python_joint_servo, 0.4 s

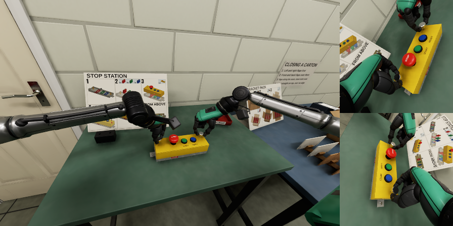R joints 85 88 -74 111 112 -63 -39, 451 -317 958, 0 -1 -100, 54 84 -1, 6, tips 14 32 124, 17 62 125, 7 44 67, -9 40 60, -21 40 54. L joints 102 16 -92 99 68 -62 46, 475 -128 959, 0 1 -100, -72 69 1, 6, tips 14 -32 124, 17 -63 125, 6 -44 66, -9 -40 59, -21 -40 53. Torso joints 225. Base. Camera 153 -33 1297, 78 -33 -53, -36 -93 5
right.servo_j([1.486, 1.529, -1.298, 1.930, 1.960, -1.094, -0.685])
right.gripper.move(0.006)
right.move_thumb(0.014, 0.032, 0.124)
right.move_index(0.017, 0.062, 0.125)
right.move_middle(0.007, 0.044, 0.067)
right.move_ring(-0.009, 0.040, 0.060)
right.move_little(-0.021, 0.040, 0.054)
left.servo_j([1.784, 0.284, -1.598, 1.733, 1.185, -1.079, 0.795])
left.gripper.move(0.006)
left.move_thumb(0.014, -0.032, 0.124)
left.move_index(0.017, -0.063, 0.125)
left.move_middle(0.006, -0.044, 0.066)
left.move_ring(-0.009, -0.040, 0.059)
left.move_little(-0.021, -0.040, 0.053)
torso.move(0.225)
base.move(0.000, 0.000, 0.000)

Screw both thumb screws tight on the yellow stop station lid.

right.servo_j([1.439, 1.634, -1.261, 2.224, 1.338, -0.993, 0.447])
right.gripper.move(0.000)
right.move_thumb(0.018, 0.052, 0.116)
right.move_index(0.019, 0.042, 0.117)
right.move_middle(0.007, 0.044, 0.064)
right.move_ring(-0.010, 0.041, 0.057)
right.move_little(-0.021, 0.041, 0.052)
left.servo_j([1.645, 0.268, -1.443, 1.483, 1.710, -1.062, -0.371])
left.gripper.move(0.000)
left.move_thumb(0.018, -0.055, 0.115)
left.move_index(0.019, -0.041, 0.116)
left.move_middle(0.006, -0.044, 0.064)
left.move_ring(-0.010, -0.041, 0.056)
left.move_little(-0.021, -0.041, 0.051)
